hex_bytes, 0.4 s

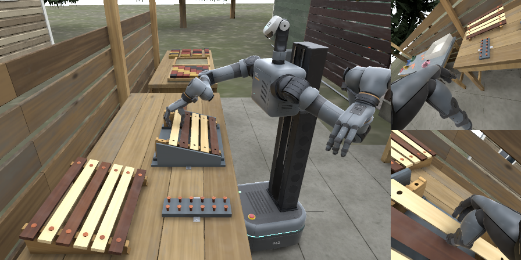R -110 593 1192, -3 100 -7, -100 -3 1, 41, tips 17 16 124, 26 74 124, 6 74 125, -15 75 121. L 473 438 731, 0 100 1, 77 -1 63, 96, tips 17 13 122, 29 -106 123, 6 -107 125, -18 -107 121. Base. Camera 702, 0 47 88, 100 1 0

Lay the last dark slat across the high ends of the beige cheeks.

7FD80579C8008008008D47FF80F80080380D80080081A800800800800800800800800800800000800800800800800800800800800800800800800800800
